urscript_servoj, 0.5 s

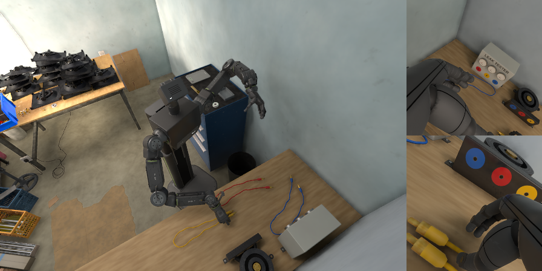R joints 34 35 -58 93 9 -62 81, 565 -166 29, 13 16 -98, 94 -35 7, 29, tips 13 19 105, 20 59 106, 5 61 105, -8 34 55, -18 33 50. L joints -1 111 35 117 118 -58 97, 444 227 560, 20 -82 -54, -83 -43 36, 81, tips 13 10 103, 18 -89 104, 3 -89 105, -11 -90 102, -24 -88 86. Torso joints 809. Base. Camera 777 -468 1296, -47 43 -77, 75 66 -8
servoj([0.5859, 0.6147, -1.0109, 1.6171, 0.1603, -1.0842, 1.4122]) # right
rq_move(164) # right
set_thumb([0.013, 0.019, 0.105]) # right
set_index([0.020, 0.059, 0.106]) # right
set_middle([0.005, 0.061, 0.105]) # right
set_ring([-0.008, 0.034, 0.055]) # right
set_little([-0.018, 0.033, 0.050]) # right
servoj([-0.0101, 1.9428, 0.6142, 2.0460, 2.0616, -1.0153, 1.6970]) # left
rq_move(0) # left
set_thumb([0.013, 0.010, 0.103]) # left
set_index([0.018, -0.089, 0.104]) # left
set_middle([0.003, -0.089, 0.105]) # left
set_ring([-0.011, -0.090, 0.102]) # left
set_little([-0.024, -0.088, 0.086]) # left
set_torso([0.809])
set_base([0.000, 0.000, 0.0000])

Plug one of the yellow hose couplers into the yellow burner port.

servoj([0.5740, 0.5914, -1.0384, 1.5902, 0.1230, -1.0811, 1.4389]) # right
rq_move(198) # right
set_thumb([0.013, 0.027, 0.103]) # right
set_index([0.020, 0.054, 0.104]) # right
set_middle([0.005, 0.055, 0.104]) # right
set_little([-0.017, 0.033, 0.050]) # right
servoj([-0.0100, 1.9402, 0.6123, 2.0489, 2.0587, -1.0139, 1.6979]) # left
set_torso([0.810])
